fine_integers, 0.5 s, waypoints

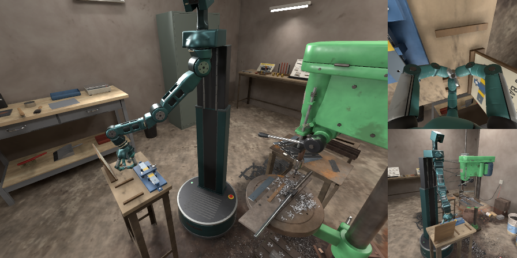R 477 -314 823, 16 -18 -97, 47 -85 23, 12, tips 0 -14 135, 13 8 136, -12 7 136. Base. Camera 981 446 1503, -77 -43 -47, -47 88 -4
47683,-31421,82307,28296,7358,1691,1228,0,-1361,13495,1347,778,13555,-1226,708,13563,0,0,0

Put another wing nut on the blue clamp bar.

48296,-23934,84637,30189,-3753,1127,0,0,-1123,13363,846,177,13059,-927,408,13359,2,0,-1
